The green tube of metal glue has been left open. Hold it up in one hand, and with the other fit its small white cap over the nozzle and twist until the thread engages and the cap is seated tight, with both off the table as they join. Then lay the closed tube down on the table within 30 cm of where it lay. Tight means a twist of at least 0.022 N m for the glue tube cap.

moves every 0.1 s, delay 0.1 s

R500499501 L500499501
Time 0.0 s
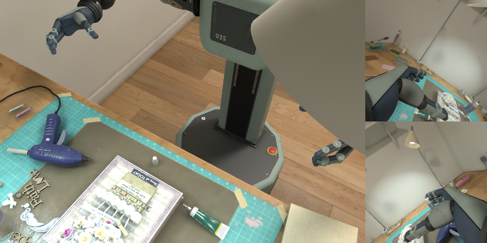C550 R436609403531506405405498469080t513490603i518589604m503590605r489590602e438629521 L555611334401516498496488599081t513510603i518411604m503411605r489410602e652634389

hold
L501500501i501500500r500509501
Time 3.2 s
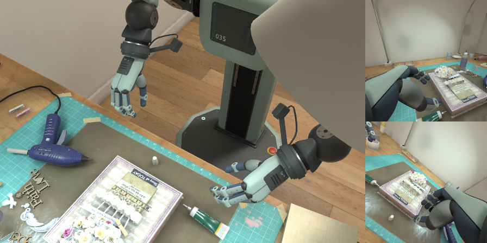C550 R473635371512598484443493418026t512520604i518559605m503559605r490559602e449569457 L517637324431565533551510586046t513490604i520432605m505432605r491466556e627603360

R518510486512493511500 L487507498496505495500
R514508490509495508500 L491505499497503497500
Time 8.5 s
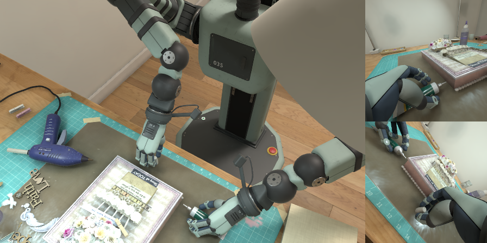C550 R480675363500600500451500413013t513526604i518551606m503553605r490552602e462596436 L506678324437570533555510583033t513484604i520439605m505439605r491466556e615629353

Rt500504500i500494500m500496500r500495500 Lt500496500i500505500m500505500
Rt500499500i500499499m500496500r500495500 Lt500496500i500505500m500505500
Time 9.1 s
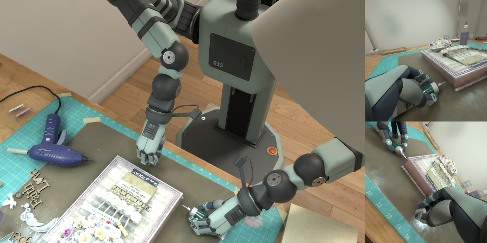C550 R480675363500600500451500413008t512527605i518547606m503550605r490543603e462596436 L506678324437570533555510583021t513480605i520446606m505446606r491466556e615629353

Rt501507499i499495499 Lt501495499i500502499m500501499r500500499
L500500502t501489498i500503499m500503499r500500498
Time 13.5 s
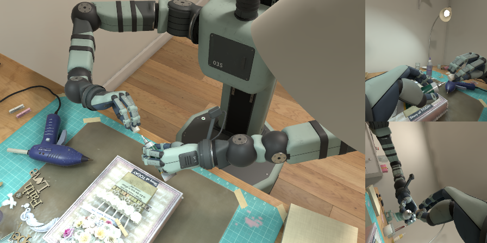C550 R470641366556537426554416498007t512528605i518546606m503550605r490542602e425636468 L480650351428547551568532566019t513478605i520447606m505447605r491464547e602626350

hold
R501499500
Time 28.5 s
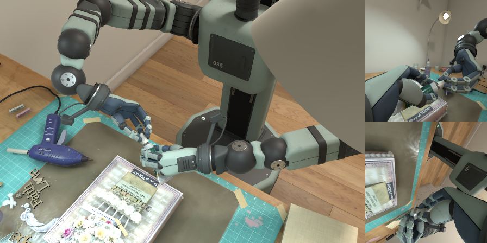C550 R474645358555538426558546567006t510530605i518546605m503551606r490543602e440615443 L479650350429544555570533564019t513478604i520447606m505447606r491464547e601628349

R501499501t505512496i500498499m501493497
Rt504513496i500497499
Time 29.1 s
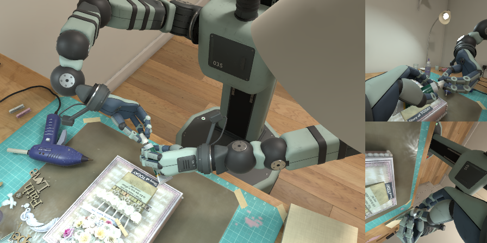C550 R474645358556537426558546567005t512530605i518547605m503551606r490543602e440615443 L480650350429544555570533564019t513478605i520447606m506447606r491464546e601628349

Rm500501500r500501500
Rt500499500i500501500m500501500r500502500
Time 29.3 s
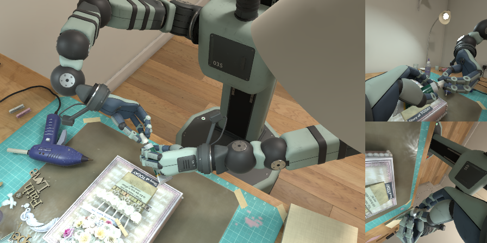C550 R474645358556537426558547567007t512529605i518547605m503551606r490543602e440615443 L480649350429544555570533564019t513478605i520447606m506447606r491464546e601628349

Ri500502500m500501500
Rt500497500i500504500m500503500r500504500
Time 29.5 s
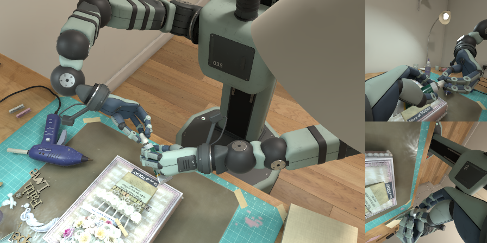C550 R474645358556537426558547567009t512528605i518548605m503552606r490544602e440615443 L480649350429544555570533564019t513478605i520447606m506447606r491464546e601628349

Rt501493499i500509500m500506499r500508500
Rt501490499i500510500m500508499r500509500
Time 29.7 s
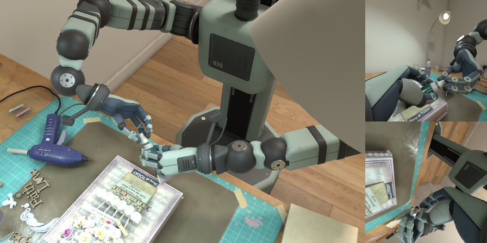C550 R474645358556537426558547567011t512527605i518550605m503553606r490545602e440615443 L480649350429544555569533564019t513478605i520447606m506447606r491464546e601628349

Rt501494500m500505500r500509500
Ri500503500m500502500r500508500
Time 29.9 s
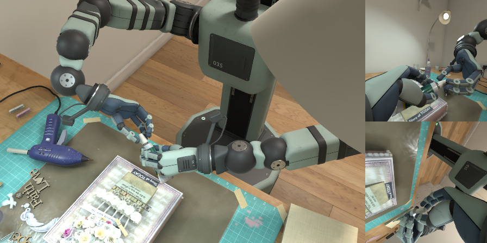C550 R474645358556537426558547567022t512522604i518556605m503557605r490551602e440615443 L480650350429544555569533564019t513478605i520447606m506447606r491464546e601628349

hold
R500499502m500499500
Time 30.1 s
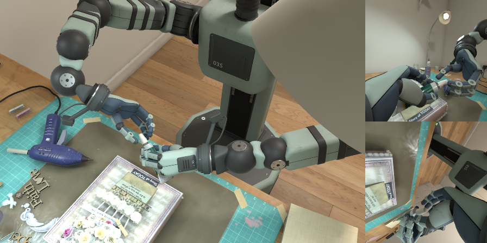C550 R474645358556537426558546567027t513519605i518559605m503560605r490557602e440615443 L480650350429544555569533564019t513478605i520447606m506447606r491464546e601628349

R497497506
R493494511 L503499500
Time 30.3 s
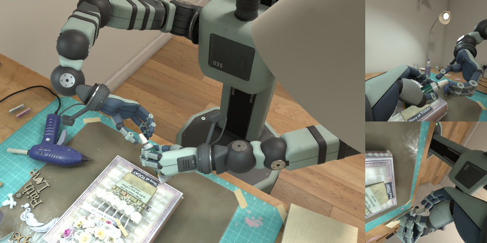C550 R474645358556537426558546567027t513519605i518559605m503559605r490559602e440615443 L480650350429544555569533564019t513478605i520447606m506447606r491464546e601628349

R489491517 L510500495500499499500
R487490519499500501500 L519502489499497497500
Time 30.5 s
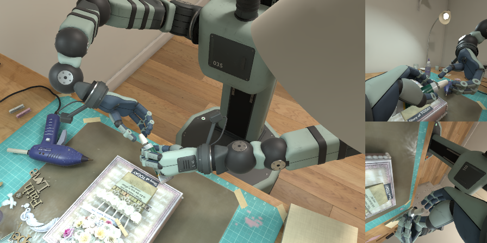C550 R472643361555537426558547567027t513519605i518559605m503559605r490559602e438614446 L480650350429544555569533564019t513478605i520447606m506447606r491464546e602628350

R489489517496497506500 L526504484499496496500
R491489514492494511500 L531506481499495496500
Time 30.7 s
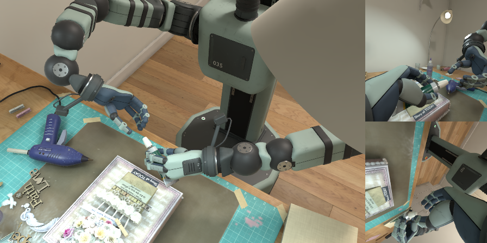C550 R470642364555537425558547566027t513519605i518559605m503559605r490559602e438613448 L483650347429546553569532565019t513478605i520447606m506447606r491464546e604627350

R492488512490493513500 L535511478499493495500
R492488512490493513500 L537515477499492494500t502487497m499506497
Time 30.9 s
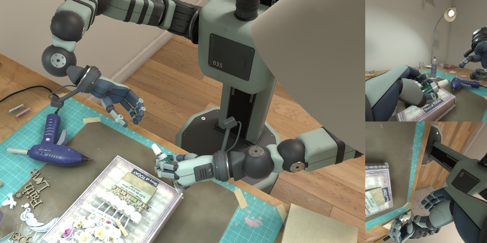C550 R467639368556537426549558565027t513519605i518559605m503559605r490559602e439607453 L492652342428549549567530568019t513478605i520447606m506447606r491464546e613628353

R492489512490494513500 L535518478499492493500
R491489513490494513500 L532521480499492493500
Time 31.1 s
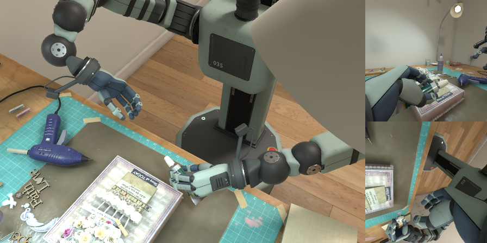C550 R465636370556538426539567563027t513519605i518559605m503559605r490559602e441603456 L499656336427553544564528572018t513478605i520447606m505447605r491464546e619629355

R491489513490493513500 L527524483499492493500e517510507
R491488512490493513500 L522525487499492493500
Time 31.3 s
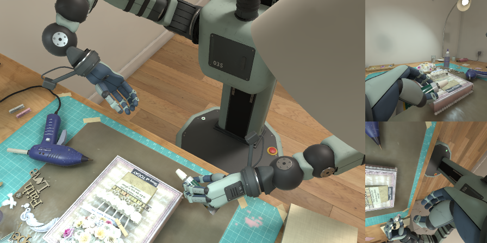C550 R464635372555537426532573561027t513519605i518559605m503559605r490559602e441601458 L504660333427556540561525575018t513478605i520447606m505447605r491464546e621630356

R491489512490494513500 L516525490499492494500
R491489513490494513500 L512524493499494495500
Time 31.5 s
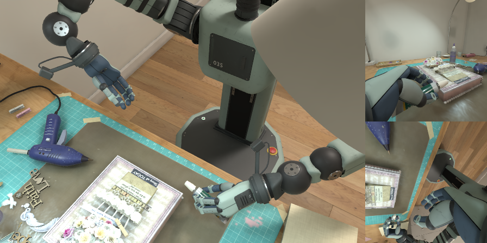C550 R462632375556538426521580556027t513519605i518559605m503559605r490559602e443598462 L509666329428560536558523578018t513478605i520447606m505447605r491464546e624632357

R491489513490493512500 L508521496499497497500
R492489512490493512500 L504519498
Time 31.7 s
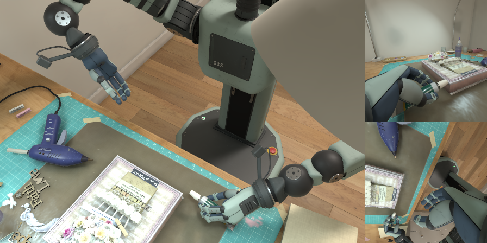C550 R460630377555538426511585551027t513519605i518559605m503559605r490559602e444596466 L512671327429563532555522581018t513478605i520447606m505447605r491464546e625633357

R492489512490494513500 L502516499
R493490511491495511500 L501511500
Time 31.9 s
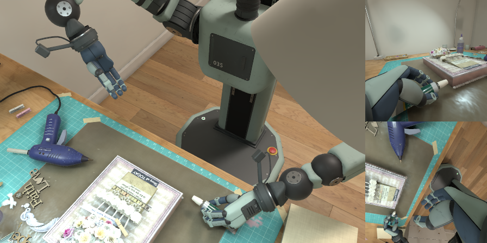C550 R458628380556537426500589545027t513519605i518559605m503559605r490559602e445594470 L513675326429563531554521581018t513478605i520447606m505447605r491464546e625635357

R496494507495497506500
hold
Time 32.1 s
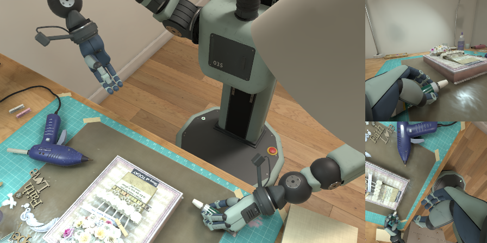C550 R457626382555537426490592539027t513519605i518559605m503559605r490559602e445593474 L513678326429563531554521581018t514478605i520447606m505447605r491464546e625635357

Lt500486496i499509497
R500499500 Lt500484495m500506497
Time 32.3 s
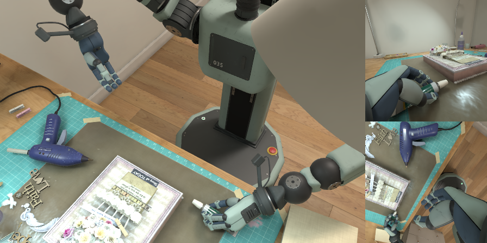C550 R456625383555537426489592538027t513519605i518559605m503559605r490559602e445592474 L513678326429564531555521581018t514478605i520447606m505447605r491464546e625635357

Lt500482494i498510496m500507497
hold
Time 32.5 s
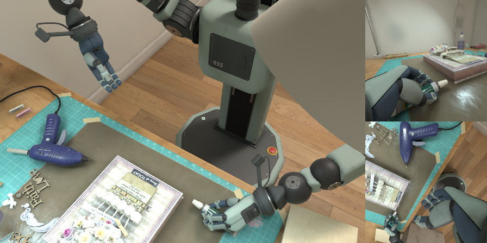C550 R456625382555537426489592538027t513519605i518559605m503559605r490559602e446592474 L513678326429564531555521581018t514478605i520447606m505448605r491464546e625635357

hold
Li499510497
R500500501
hold
R499500501
hold
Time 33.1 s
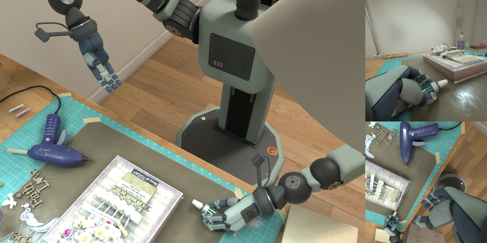C550 R456625382555537426489592538027t513519605i518559605m503559605r490559602e446592474 L513678326429564531555521581018t514477604i520446605m505447605r491464546e625635357

hold
Lt499484495
Lt499492498i499505499m500503499
Lt500501500i500499500m500500501
Lm500499500
hold
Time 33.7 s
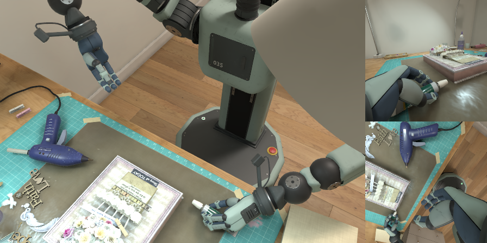C550 R456625382555537426489592538027t513519605i518559605m503559605r490559602e446592474 L513678326429564531555522581019t514478604i520446606m505447606r491464546e625635357

Lt500501500i500499500m500499499
Lt500502500m500498500
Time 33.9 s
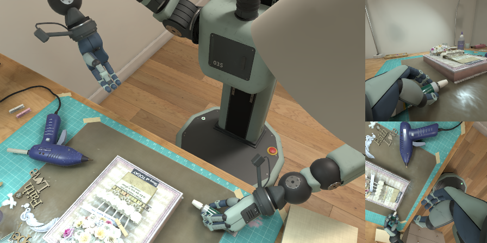C550 R456625382555537426489592538027t513519605i518559605m503559605r490559602e446592474 L513678326429564531555522581021t515479604i520445606m505446606r491464546e625635357

Lt499506500i500494500m500494500r500500501
Lt498510500i500491500m500490500r500501504
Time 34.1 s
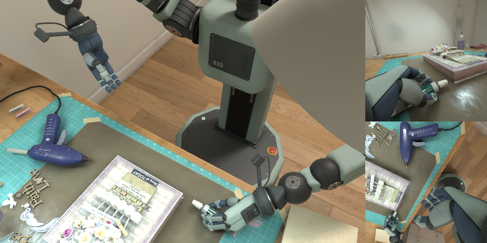C550 R456625382555537426489592538027t513519605i518559605m503559605r490559602e446592474 L513678326429564531555522581023t515480604i520444606m505445605r491464546e625635357

Lt497512500m500491500r501503505
Lt497511500r500501506
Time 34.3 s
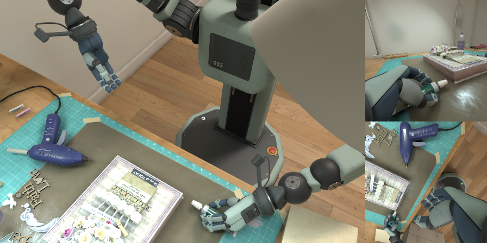C550 R456625382555537426489592538027t513519605i518559605m503559605r490559602e446592474 L513678326429563531554522581033t515484604i520438606m505438605r491465549e625635357

Lt496509500r500501505
Lt495508500r500500506
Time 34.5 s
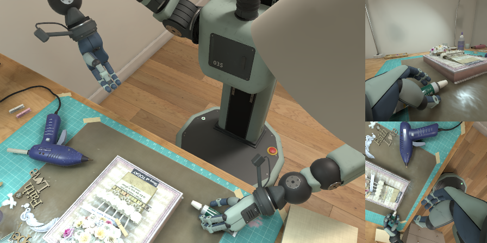C550 R456625382555537426489592538027t513519605i518559605m503559605r490559602e446592474 L513678326429563531554522581040t515487604i520435606m505435606r492466552e625635357

L502495501r500500506
L505485501500500500500r500500506
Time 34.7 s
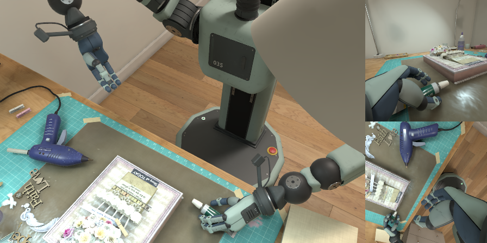C550 R456625382555537426489592538027t513519605i518559605m503559605r490559602e446592474 L513678326429563531554522581041t515489604i520435606m505435606r492466554e625635357

L509473500t496502500r500500501
L514464500t501495500r500500498
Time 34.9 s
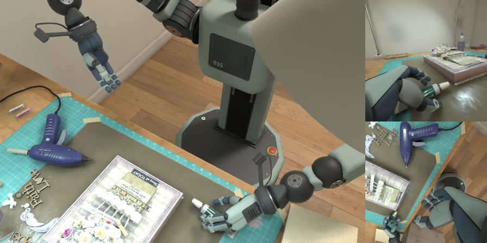C550 R456625382555537426489592538027t513519605i518559605m503559605r490559602e446592474 L515674326429563531554521581047t511494604i520435606m505435606r492466559e627634359

L518461501t502493500r500500496
L520462502
